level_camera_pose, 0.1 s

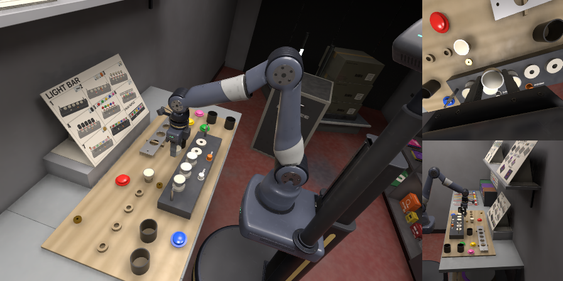R -30 640 692, 0 100 0, 28 0 96, 44. Base. Camera 795, 11 63 77, 99 -17 0
R493660423500600500528500596044 B500500500

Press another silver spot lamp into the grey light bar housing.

R502658433501600500528500596030
